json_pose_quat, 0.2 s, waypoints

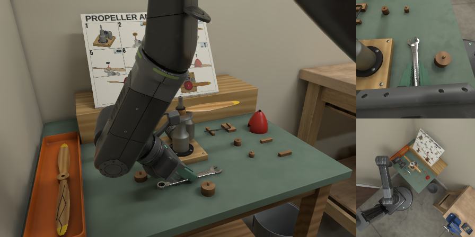R 477 214 16, 4 -70 -71, -100 -6 0, 13. Base. Camera 17 411 396, 85 -32 -42, -35 -94 -1
{"arm": {"position": [0.477, 0.214, 0.016], "rotation": [0.262, 0.671, -0.635, 0.278], "gripper": 0.013}, "base": [0.000, 0.000, 0.000]}

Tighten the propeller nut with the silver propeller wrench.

{"arm": {"rotation": [0.261, 0.672, -0.635, 0.278], "gripper": 0.027}}
